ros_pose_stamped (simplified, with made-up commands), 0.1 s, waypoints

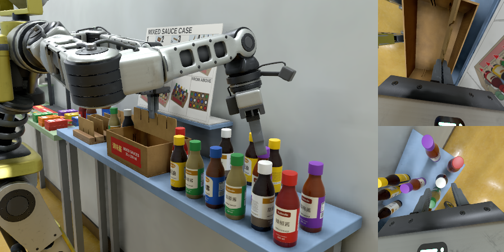R 336 -578 187, 18 -19 -97, -71 -70 0, 50. L 414 -51 158, 0 0 -100, 100 -1 0, 2. Base. Camera -213 -1031 390, 61 76 -23, 78 -62 0
right_pose: {position: {x: 0.3360, y: -0.5780, z: 0.1871}, orientation: {x: 0.914, y: -0.383, z: 0.120, w: 0.052}}
right_gripper: {position: 0.0497}
left_pose: {position: {x: 0.4145, y: -0.0512, z: 0.1575}, orientation: {x: -0.710, y: -0.704, z: 0.001, w: 0.001}}
left_gripper: {position: 0.0017}
base: {forward: 0.0000, left: 0.0000, turn_left: 0.000}

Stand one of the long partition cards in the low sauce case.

right_pose: {position: {x: 0.3360, y: -0.5782, z: 0.1869}, orientation: {x: 0.917, y: -0.378, z: 0.118, w: 0.049}}
left_pose: {position: {x: 0.4144, y: -0.0510, z: 0.1286}, orientation: {x: -0.710, y: -0.704, z: 0.001, w: 0.002}}
left_gripper: {position: 0.0000}
base: {forward: -0.0001, left: 0.0001, turn_left: 0.000}
